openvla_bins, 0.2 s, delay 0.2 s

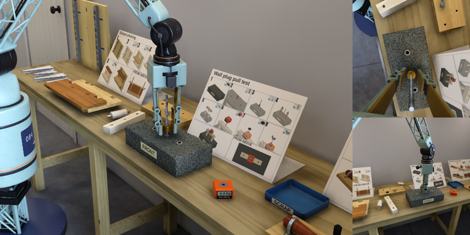R -34 33 1593, -1 92 40, 95 -12 29, 40. Base. Camera 766, 1 -92 -39

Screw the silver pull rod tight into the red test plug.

128 128 128 128 128 128 1 128 128 128
